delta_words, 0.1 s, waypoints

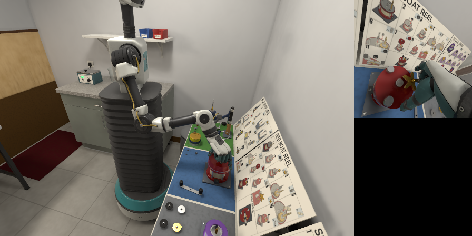R 216 572 581, 0 100 -1, 70 -1 -72, 71, tips 15 -12 123, 15 106 124, 6 44 75, -10 40 66, -21 39 59. Base. Camera 712, 1 51 86, 100 -2 0

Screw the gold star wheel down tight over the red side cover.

R right 15 up 10 near 15t500500500i500500500m500500500r500500500l500500500 B500500500
